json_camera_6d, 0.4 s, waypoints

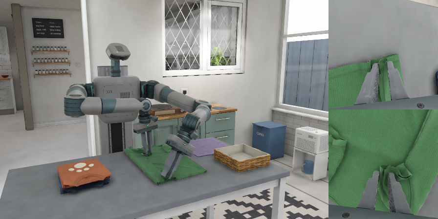R -89 227 1433, 9 97 22, -81 20 -56, 19. L 10 284 1136, -44 87 -23, -75 -49 -45, 19. Base. Camera 517, -1 -98 -19
{"right": {"position": [-0.089, 0.227, 1.433], "rotation": [0.585, 0.132, -0.800, -0.807, 0.199, -0.556], "gripper": 0.019}, "left": {"position": [0.010, 0.284, 1.136], "rotation": [0.503, 0.027, -0.864, -0.746, -0.491, -0.450], "gripper": 0.019}, "base": [0.000, 0.000, 0.000]}

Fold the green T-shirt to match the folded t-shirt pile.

{"right": {"position": [-0.061, 0.220, 1.445], "rotation": [0.584, 0.126, -0.802, -0.805, 0.216, -0.553], "gripper": 0.034}, "left": {"position": [0.032, 0.272, 1.145], "rotation": [0.498, 0.025, -0.867, -0.766, -0.455, -0.453], "gripper": 0.034}, "base": [0.000, 0.000, 0.000]}
